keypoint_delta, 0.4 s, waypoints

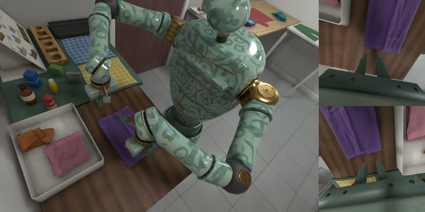R -112 598 446, 3 100 4, -79 5 -61, 26. L 56 593 242, 0 100 1, 78 0 62, 26. Base. Camera 716, 17 78 61, 98 -21 0

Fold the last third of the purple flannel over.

R496516490510498508494500495 L491517497508499509493500496 B500500500
